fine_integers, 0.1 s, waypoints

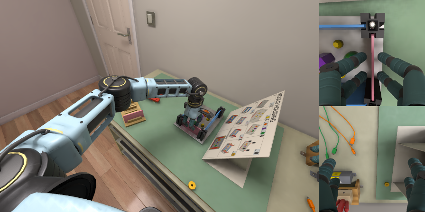R 432 -341 274, 0 0 -100, 24 97 0, 112, tips 19 -66 131, 19 66 131, -19 66 131, -19 -66 131. L 547 61 80, -4 -12 -99, -95 30 0, 16, tips 19 17 131, 19 -16 131, -19 -16 131, -19 17 131. Base. Head 27 45. Camera 127 35 604, 63 32 -71, 45 -89 0
43151,-34053,27356,-3815,-31150,-34,11170,1860,-6587,13115,1857,6572,13120,-1857,6572,13120,-1857,-6572,13120,54657,6058,8043,17970,-24479,1104,1641,1869,1655,13086,1857,-1606,13058,-1857,-1597,13087,-1857,1661,13113,0,0,0,4656,7858

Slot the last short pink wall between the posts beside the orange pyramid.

43131,-34039,27364,-3562,-31193,-1,11170,1860,-6583,13116,1857,6567,13123,-1857,6567,13123,-1857,-6567,13123,54676,6074,8247,18093,-24397,970,1697,1869,1679,13054,1857,-1645,13056,-1857,-1658,13088,-1857,1760,13110,-15,19,-3,4767,7858
